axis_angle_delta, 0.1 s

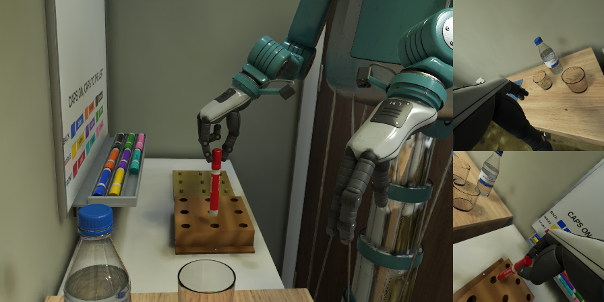R 392 -187 201, 1 -2 -100, 97 -25 2, 5, tips 16 32 124, 16 59 126, 7 45 63. L 458 201 256, 0 0 -100, -98 -20 0, 96, tips 15 12 123, 21 -106 124, 4 -106 125. Base. Camera 871 463 466, -59 -75 -30, -80 60 6

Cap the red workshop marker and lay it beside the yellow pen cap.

right position: 1.9 -1.8 3.8; rotation: -0.88 0.05 -0.48 6.3; gripper: 0.0; thumb: 0.2 2.3 -0.8; index: 0.4 -2.3 -1.0; middle: 0.0 0.0 0.0
left position: 0.0 0.0 0.0
base: 0.0 0.0 0.0
